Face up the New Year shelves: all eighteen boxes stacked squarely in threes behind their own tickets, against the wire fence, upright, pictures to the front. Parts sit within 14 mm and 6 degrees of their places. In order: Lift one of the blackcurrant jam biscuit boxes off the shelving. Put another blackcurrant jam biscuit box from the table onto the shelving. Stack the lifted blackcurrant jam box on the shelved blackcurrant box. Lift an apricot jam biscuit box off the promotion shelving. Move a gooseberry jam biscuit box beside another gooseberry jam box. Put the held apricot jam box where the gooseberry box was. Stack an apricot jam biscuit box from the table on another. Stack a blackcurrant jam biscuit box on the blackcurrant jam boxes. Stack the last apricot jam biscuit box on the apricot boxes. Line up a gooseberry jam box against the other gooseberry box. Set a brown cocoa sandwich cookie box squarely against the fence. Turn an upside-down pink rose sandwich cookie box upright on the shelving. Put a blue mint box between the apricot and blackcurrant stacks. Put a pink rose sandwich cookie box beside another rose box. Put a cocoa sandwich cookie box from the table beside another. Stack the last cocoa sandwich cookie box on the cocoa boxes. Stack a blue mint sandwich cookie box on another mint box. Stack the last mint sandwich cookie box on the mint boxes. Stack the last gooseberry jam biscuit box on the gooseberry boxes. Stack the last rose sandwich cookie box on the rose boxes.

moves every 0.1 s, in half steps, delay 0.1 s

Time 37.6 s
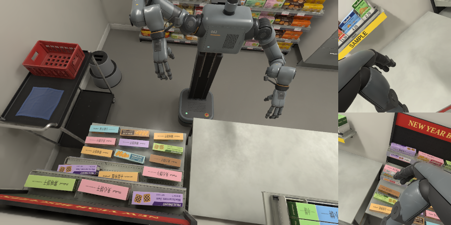C564 R508652385543590502479512403096t517487622i529606623m506607625r482607621e471628493 L654719367500600499510501600096t517513622i529394623m506393625r482393621e694716459

R573502481520530430500e492510482
R569500479527532425500e491514481
R565494475534536419500e491516481
R555490471543542414500e489520480
R542490466551544409500e488522482
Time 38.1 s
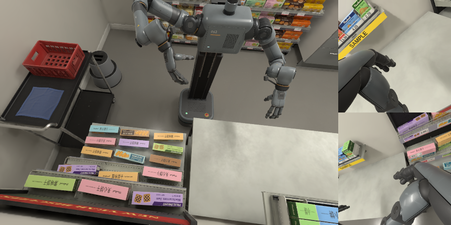C564 R528650379591542497473553419096t517487622i529606623m506607625r482607621e469632487 L654719367500600499510501600096t517513622i529394623m506393625r482393621e694716459

R530492460559548405500
R513502458569550403500
R498510454577550400500
R480526448586550397500
R467544449593550396500e487542490
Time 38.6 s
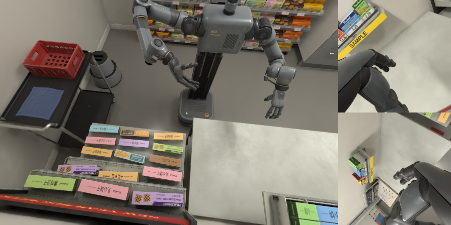C564 R532648366584470455520595474096t517487622i529606623m506607625r482607621e465639483 L654719367500600499510501600096t517513622i529394623m506393625r482393621e694716459

R459564453599550392500
R451588458605552388500
R452606469608550387500e488550502
R456624481609550385500e489562506
R464636494609554385500e492568510
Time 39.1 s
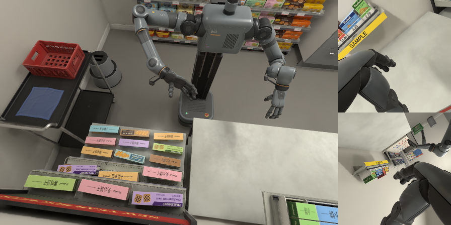C564 R518671354518491402595529514096t517487622i529606623m506607625r482607621e462650481 L654719367500600499510501600096t517513622i529394623m506393625r482393621e694716459

R478638506607556395500e493578512
R493620517593552413500
R501590518574546438500e504592512
R501566518559542457500e509580504
R498544514546538472500e513574501
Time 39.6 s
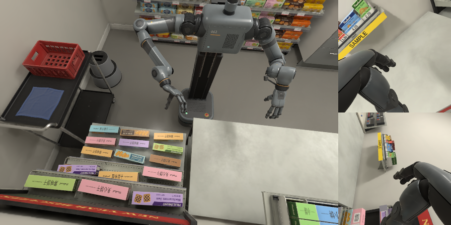C564 R513704357497567426581458459096t517487622i529606623m506607625r482607621e461673484 L654719367500600499510500600096t517513622i529394623m506393625r482393621e694716459

R492534514539538479500e517572496
R489524515535538484500e519570495
R485520520532538485500e524568495
R484518522530538484500e526564494
R483516525530538486500e527556492
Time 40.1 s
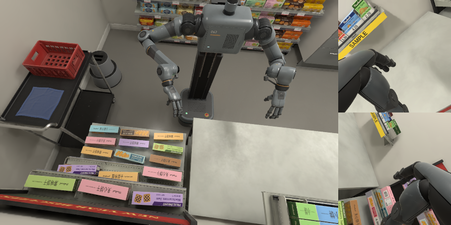C564 R511713363490589456552466421096t517487622i529606623m506607625r482607621e466692484 L654719367500600499510501600096t517513622i529394623m506393625r482393621e694716459

R484512528527536487500e527552492
R484512528525534487500e527548492
R486512529522534488500e527544492
R488510530522532490500e525538491
R488508528520528489500e525534491
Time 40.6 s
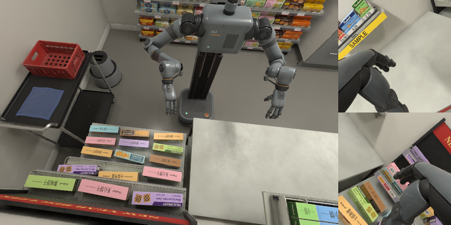C564 R507717371492598481519482403096t517487622i529606623m506607625r482607621e474706482 L654719367500600500510500600096t517513622i529394623m506393625r482393621e694716459

R488506528517526490500e523530492
R492506525514524493500e520524493
R494506524513520495500e518520494
R494504519511516494500e516516494
R496502516509512495500e513512495
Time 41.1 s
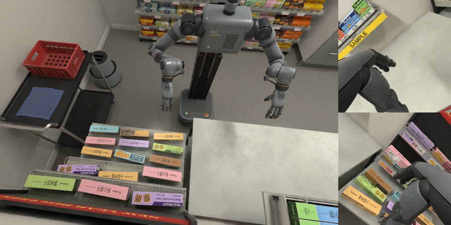C564 R505719379498600496496496400096t517487622i529606623m506607625r482607621e480714480 L654719367500600499510501600096t517513622i529394623m506393625r482393621e694716459

R498502510506508496500e509508495
R500502506504506500500e503504497
hold
R500500500500500500500
hold
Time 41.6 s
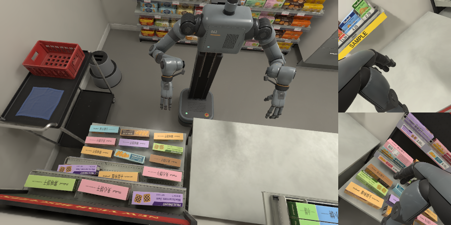C564 R504719381500600500490500400096t517487622i529606623m506607625r482607621e482716479 L654719367500600499510501600096t517513622i529394623m506393625r482393621e694716459

L500500500
hold
B500500497
B500500489
B500500479
R497500501 B500500469
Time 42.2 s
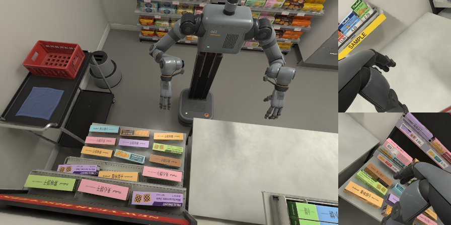C564 R502719382500600500489500401096t517487622i529606623m506607625r482607621e482716481 L652719366500600499511501599096t517513622i529394623m506393625r482393621e694716458

L496498500 B500500461
B500500453
R499500502 L498500499 B500500446
B500500439
R499500502 L498500499 B500500433
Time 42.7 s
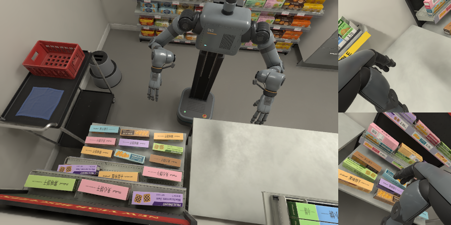C564 R485719399500600500472500404096t517487622i529606623m506607625r482607621e481716497 L629719357500600500528500596096t517513622i529394623m506393625r482393621e687716443

B500500428
B500500424
R499500502 B500500420
B500500418
B500500417
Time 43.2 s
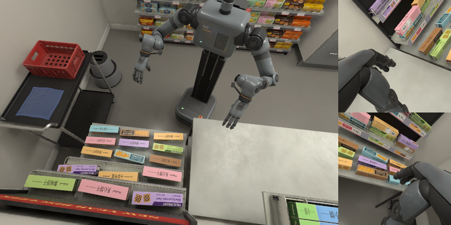C564 R462719432500600500447500415096t517487622i529606623m506607625r482607621e485716527 L589719352500600500553500585096t517513622i529394623m506393625r482393621e669716419

B500500416
B500500417
B500500419
B500500422
B500500426
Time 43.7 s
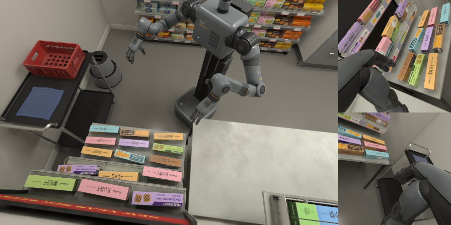C564 R448719474500600500424500435096t517487622i529606623m506607625r482607621e500716558 L545719359500600500576500565096t517513622i529394623m506393625r482393621e642716399

B500500431
B500500437
B500500443
R501498498 B500500450
L503500499 B500500459
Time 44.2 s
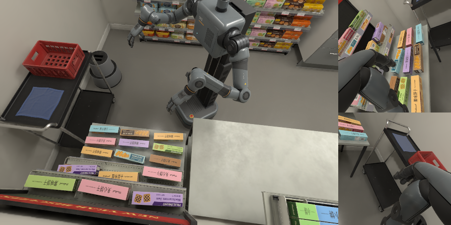C564 R447719509500600500411500455096t517487622i529606623m506607625r482607621e518716578 L514719374500600500590500544096t517513622i529394623m506393625r482393621e616716389

B500500467
R501500498 B500500475
B500500484
R499500497 L503500499
B503500499
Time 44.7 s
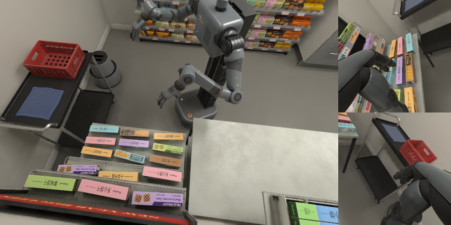C564 R449719523500600500407500464096t517487622i529606623m506607625r482607621e528716586 L502719382500600500594500535096t517513622i529394623m506393625r482393621e604716387

B509500501
B517500500
L494502498501500498500 B524500500
B531500500
B538500499
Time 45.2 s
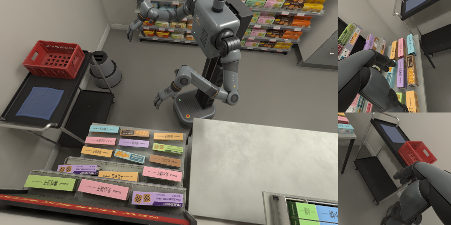C564 R442719520500600500407500464096t517487622i529606623m506607625r482607621e522716584 L496719379500600500594500535096t517513622i529394623m506393625r482393621e598716384

B543500499
B549500499
B554500499
B559500499
B562500499
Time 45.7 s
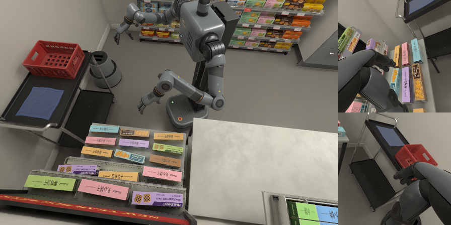C564 R418719511500600500406500465096t517487622i529606623m506607625r482607621e499716575 L471719370500600500594500535096t517513622i529394623m506393625r482393621e575716376

B567500499
B569500499
B571500499
B572500498
B573500498
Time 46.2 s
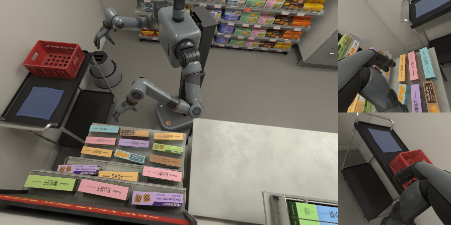C564 R383719498500600500406500465096t517487622i529606623m506607625r482607621e466716563 L436719358500600500594500535096t517513622i529394623m506393625r482393621e541716363

B573500498
B571500499
B570500499
B569500499
B565500499
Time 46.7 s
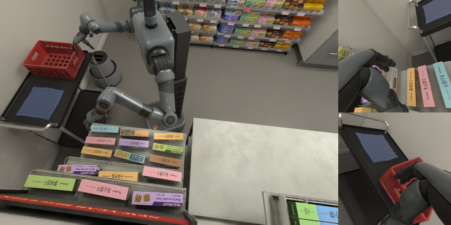C564 R347719485500600500406500465096t517487622i529606623m506607625r482607621e430716550 L399719345500600500594500534096t517513622i529394623m506393625r482393621e504716349

B561500499
B557500499
B552500499
B546500499
B541500499
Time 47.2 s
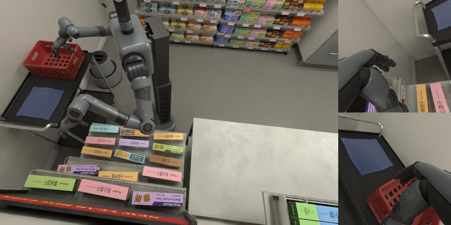C564 R318719475500600500406500466096t517487622i529606623m506607625r482607621e400716539 L369719334500600500594500534096t517513622i529394623m506393625r482393621e473716338

B534500499
B527500500
B520500500
B513500500
hold
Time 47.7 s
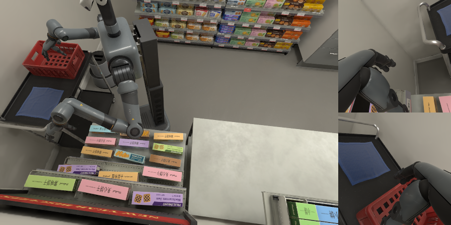C564 R303720470500600500406500466096t517487622i529606623m506607625r482607621e384716533 L354719329500600500594500534096t517513622i529394623m506393625r482393621e456716332

B501500504
B500500512
B500500522
R500500496 B500500532
L500502496 B500500541
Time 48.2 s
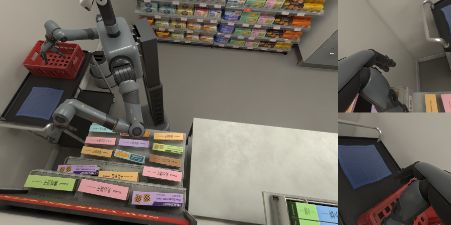C564 R302719465500600500407500462096t517487622i529606623m506607625r482607621e380716531 L359719326500600500593500538096t517513622i529394623m506393625r482393621e458716332

B500500549
B500500557
R503498499 B500500563
L503500499 B500500568
R499500497 L503500499500498500500 B500500573
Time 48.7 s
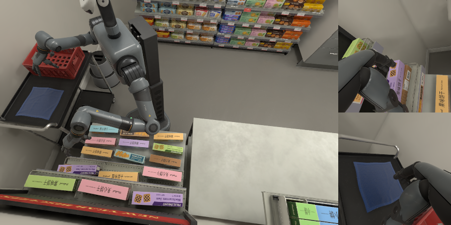C564 R300719435500600500417500444096t517487622i529606623m506607625r482607621e364716517 L384719310500600500583500556096t517513622i529394623m506393625r482393621e479716337

B500500578
B500500581
B500500582
B500500583
B500500582
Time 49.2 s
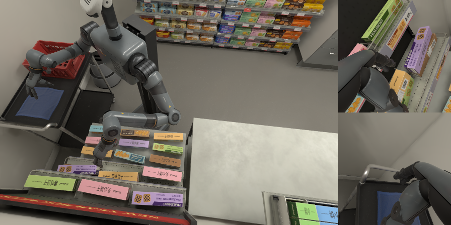C564 R308719393500600500437500423096t517487622i529606623m506607625r482607621e345716491 L425719299500600500563500578096t517513622i529394623m506393625r482393621e507716351

B500500580
B500500577
B500500574
B500500569
B500500563
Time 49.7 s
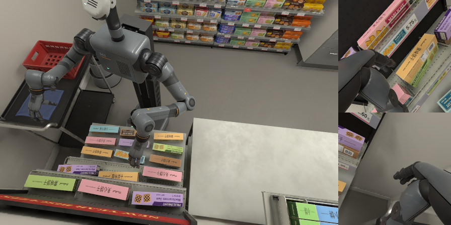C564 R328719356500600500461500408096t517487622i529606623m506607625r482607621e335716460 L466719299500600500538500592096t517513622i529394623m506393625r482393621e530716373

R499500502 B500500555
L498500499 B500500547
B500500539
B500500530
R497500501 L497498501 B500500522
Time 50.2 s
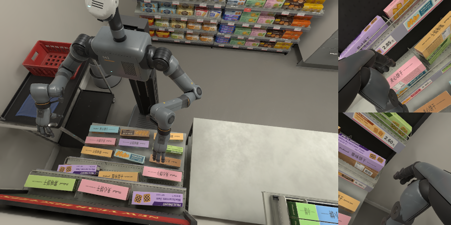C564 R345719337500600500479500402096t517487622i529606623m506607625r482607621e334716438 L492719305500600500520500598096t517513622i529394623m506393625r482393621e542716392

B500500512
R497500503 L496500500500502500500
hold
L498500499
hold
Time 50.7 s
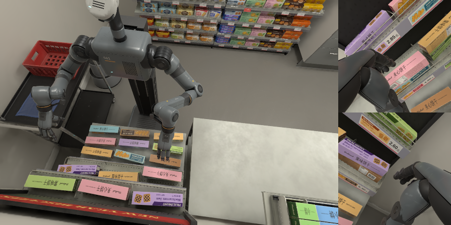C564 R348719334500600500482500402096t517487622i529606623m506607625r482607621e334716434 L495719307500600500518500598096t517513622i529394623m506393625r482393621e544716396

hold
hold
L501490483497498501500t500499500i500501500r500503500
L503478462495498502500t500494502i500503501m500502500
L505464435490496504500t500498501i500501501r500502500
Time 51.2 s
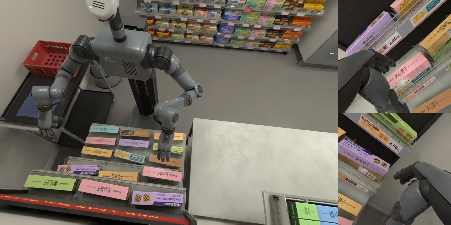C564 R348719334500600500482500402096t517487622i529606623m506607625r482607621e334716434 L496718305499600499517501598096t517512622i529395624m506393625r482395621e544716394

L508452414486494507500i500501500m500503500
L509446402484492506500
L509446395485492505500m500501500
L508450393485492505500
L507458390485492505500
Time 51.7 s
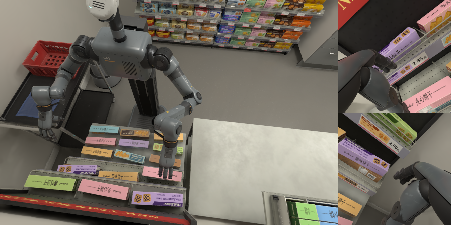C564 R348719334500600500482500402096t517487622i529606623m506607625r482607621e334716434 L497705279495599487511513598096t517510623i528400626m506396625r482396621e540711378

L506468392485494505500
L506474398487494505500
L505482420490494504500
L503492447493496501500
L502496475
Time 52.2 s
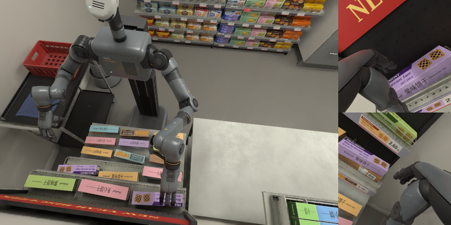C564 R348719334500600500482500402096t517487622i529606623m506607625r482607621e334716434 L498698254492597478505523597095t517510623i528401626m506396625r482396621e532703362

hold
hold
hold
R518508494504500495500t500502501i500498501m500497500r500497500 L499516493
R538516486508498490500t500508502i499492501m500492500r501492500 L497532486499498502500
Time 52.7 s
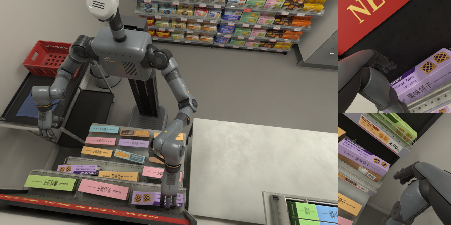C564 R348719334500600500482500402096t517487622i529606623m506607625r482607621e334716434 L499697252492597476505524597095t517510623i528401626m506396625r482396621e531702360

R565528473516496483500t500511501i499489501m500488500r501488500 L496542483
R586536465522496479500t500508501i499494500m500489500r501490500 L499540487
R599542461524496478500t500505500i500496500m500495500r500495500 L500536494
R600544462527494477500m500499500r500498500 L500530500
R605544461529494477500t500507501i500495501m500499500r500499500 L500522504504500500500
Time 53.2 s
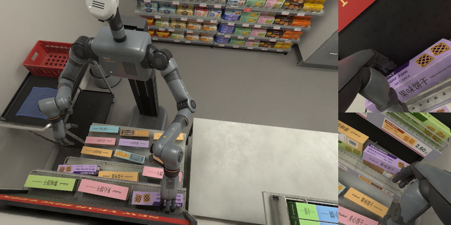C564 R370728326517597519487521403080t517498624i528595625m506594625r483594621e338718420 L498708249491597476504524597095t517510623i528401626m506396625r482396621e529705361

R606544460531494478500t500502500i500499500 L501514507509502499500
R604544459532494481500t500506500i500497500m500497500 L502502510518506499500i500496499
R602544458534494480500t500498499i500500499m500499500 L505494515527508498500i500496499
R604548454538496481500 L506490518532508496500
R603550452540496482500i500501500m500501500 L506488518532508496500
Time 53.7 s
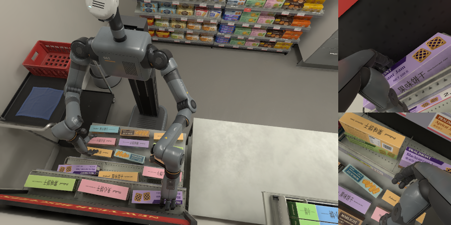C564 R398740317532581549500552414073t517503624i528592625m506592625r483593621e352719397 L498709252492599491508510599096t517510623i529395624m506396625r482396621e529702359

R596550451541496485500 L502488516527506498500
R585548453538498486500 L502490512518504499500i500502501
R562538461529498488500e562450435 Li500503501
R539526473518500492500e538454451 L502498501
R516512487506502496500e516476476 L498498488i500504501
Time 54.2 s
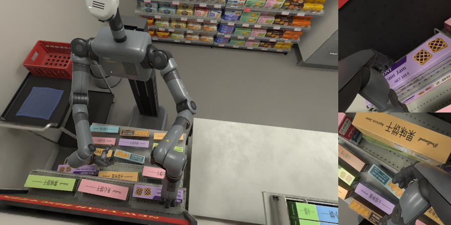C564 R421751306538555574511577437076t517500623i528593625m506593625r483593621e372708374 L499707255494600508512493599096t517510623i529394624m506396624r482396621e527696354

R502504496e502492494 L496496479
Re497500501 L495496481500500500500
L496500488i500499500
R500500500500500500500 L499502493
L500500494t500494501i500504500m500503500r500503500
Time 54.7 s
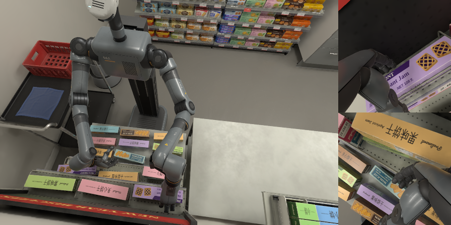C564 R422752305540554575511578438076t517500623i528593625m506593625r483593621e374705371 L498707251494599508512493599096t517510623i529397624m506396625r482396621e525693351

L500498494t500489501i499511500m500509500r501508500
L500498496t500486501i499512500m500512500r501512500
L498498495t500489500i499511500m500512500r501512500
Lt500490500i499512500m500512500r501512500
L501500498t500489500i499512500m500512500r501512500
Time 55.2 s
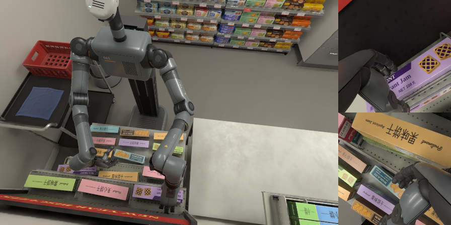C564 R422752305539553575511578438076t517500623i528593625m506593625r483593621e374705371 L498706250494599508512493599068t517495624i527411625m506409625r483409621e524692350

Lt500488500i499511500m500512500r501512500
Lt500490500i499510500m500512500r501512500
Lt500491500i500499500m500505500r500505500
Lt500499500i500502500m500499500r500501500
Lt500492499i500504499m500500499r500501500
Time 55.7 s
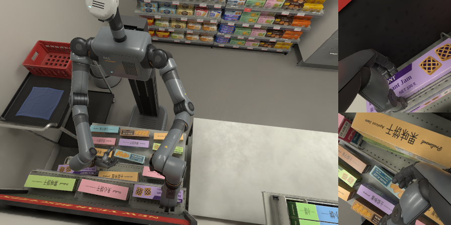C564 R422752305539553575511578438076t517500623i528593625m506593625r483593621e374705371 L498707249494599508512493599048t517486624i526421625m506422625r485422621e524692350

Lt501487498i499509499m500503499
L499496502t501487498
L500478504494500504500t501484497i499512498m500507499r500503499
L501458507488500508500m500507499
L502436512485502511500
L499426523486504514500
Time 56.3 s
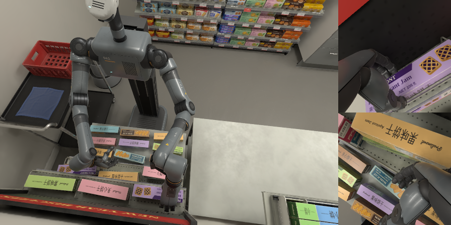C564 R422752305539553575511578439076t517500623i528593625m506593625r483593621e374705371 L498702250491600503512498599046t517485624i526423625m506422624r485422621e525692351

L489446563490508509500
L476482598494510500500
L463522610496510494500
L452552604497510492500
L447576591497508492500
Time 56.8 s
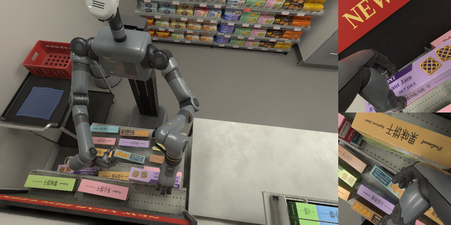C564 R422752305539553575511578439076t517500623i528593625m506593625r483593621e374705371 L494694267487599494519508598045t517485624i526423625m506422624r485422621e533701361

L443588580498506490500
L442592571498504490500
L443596569496504490500
L441596569496504490500
L437594567495504491500
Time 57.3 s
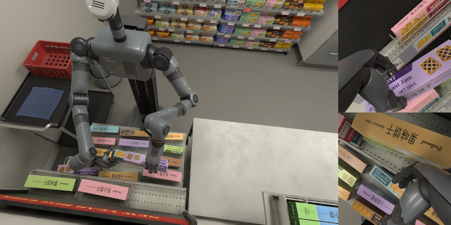C564 R422752305539553575511578439076t517500623i528593625m506593625r483593621e374705371 L480716289496599490524510596045t517485624i526423625m506423624r485422621e535715380

L436592564492502492500
L432592565492500492500e489532552
L424584563489498495500
L415574562483496499500
L410560560478492502500
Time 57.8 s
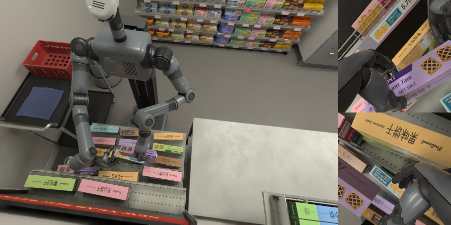C564 R422752305539553575511578438076t517500623i528593625m506593625r483593621e374705371 L462741306503598483526516595045t517485624i526423625m506423624r485422621e532725394

L411546558476490505500
L427528545480492507500
L451516529485494505500
L477508514
L494502504
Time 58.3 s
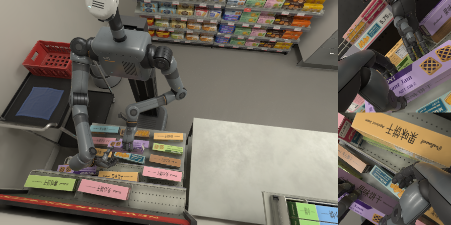C564 R422752305539553575511578438076t517500623i528593625m506593625r483593621e374705371 L442752319502594465518534592046t517485624i526423624m506423624r485422621e520733405

L501498498499500502500
hold
hold
R506508518499502502500e484512513
R512518533498504504500e470524524
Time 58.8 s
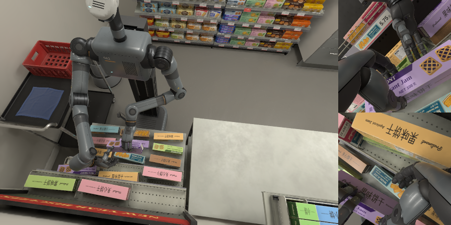C564 R422752305539553575511578438076t517500623i528593625m506593625r483593621e374705371 L441752319502593464517535592046t517485624i526423624m506423624r485422621e520733406

R516524539e475530529
R517524537t500505500i500498500m500497500r500497500e487528527 Le502498494
R517524533499500502500t500510500i499492500m500492500r501492500
R515520526t500514500i499488500m500488500r501488500
R509512515t500513500i499489500m500488500r501488500
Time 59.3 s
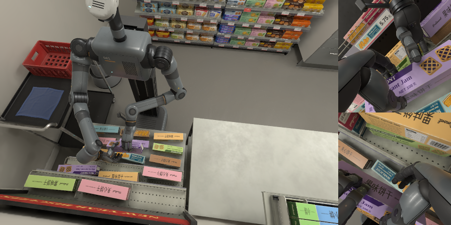C564 R426758314540555573508578437069t517504623i528590625m506590625r484590621e369712378 L441752319502593464517535592046t517485624i526423624m506423624r485422621e520733405

Rt500512500i499489500m500488500r501488500 Lt502483498i499509499
Rt500500501i500499500m500501500r500495500
Rt500506500i500498500m500501500r500499500 L500500500t502488498i500507499m500504499r500501500
Rt500513498i500496499m500501499r500499500 L500502500t501496500i500502500m500501500
Rt501516498i500493499m500497499 Lt500500499i500499500m500499500r500499500
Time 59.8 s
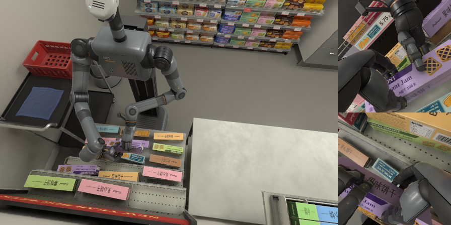C564 R427759316539555573508578437052t517512624i527581625m506581625r485578621e369713380 L441752319502593464517535592046t517486624i526423625m506423624r485422621e520733405

Rt501516498i499490499m500494499 L501500503t500501500i500499500
Ri499489499r500497499 L500498504t500501500i500498500m500498500r500497500
Rt501516498 L500498506t500501500i500498500m500497500r500497500
L500494506t500504500i501494500m500494500r499494500
L500478511t500509500i501490500m500490500r499490500
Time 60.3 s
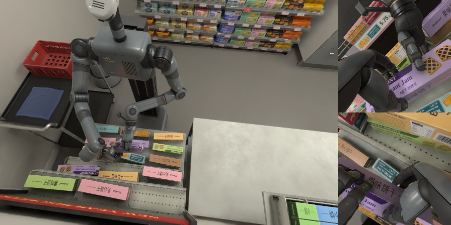C564 R427759316539555573508578437047t517515624i527579625m506579624r485578621e369713380 L441752319501593464517535592052t517489624i527420625m506420625r484420621e521733406

L498460521498498499500t500508500
L489458543496494500500t500505500
R499496502 L479472565494490504500e488508530
R499478497493500501500 L472514582491486507500e491506546
R498454488485502505500 L469556589492486510500e495502559
